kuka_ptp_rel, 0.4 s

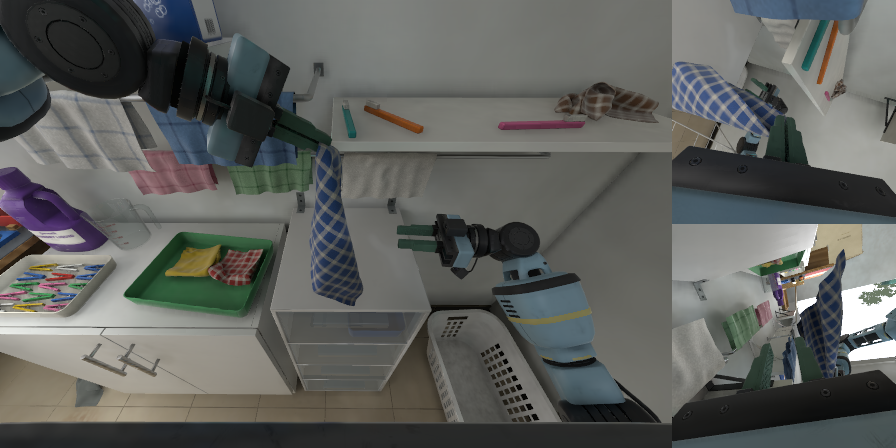R joints 39 28 -9 101 109 -72 -60, 485 -145 1048, 14 99 -7, -99 14 0, 30. L joints 146 44 -104 118 115 -33 -85, 443 23 1275, 33 -78 -53, 20 -49 85, 2. Torso joints 473. Base. Head 0 43. Camera 151 0 1398, 73 0 -68, 0 -100 0

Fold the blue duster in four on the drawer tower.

R: PTP_REL {A1 4.57, A2 -2.75, A3 -2.31, A4 -7.15, A5 2.60, A6 -4.69, A7 -4.08}
L: PTP_REL {A1 -2.44, A2 -0.53, A3 3.00, A4 -3.43, A5 7.20, A6 -4.62, A7 -9.42}
L: GRIP(0.5)
